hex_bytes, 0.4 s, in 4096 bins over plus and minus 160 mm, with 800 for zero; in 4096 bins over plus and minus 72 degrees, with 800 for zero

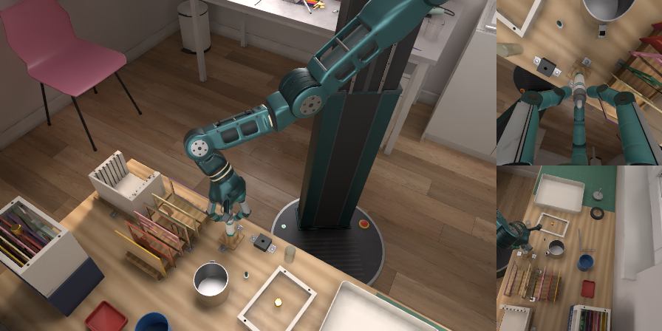R -56 821 538, 0 100 0, -87 0 49, 28, tips 0 -22 152, 20 11 152, -19 11 152. Base. Camera 959, 0 76 65, 100 0 0

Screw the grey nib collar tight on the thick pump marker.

8008008008017FF80EDD48008367FF7CF7E78028347E87FF800800800
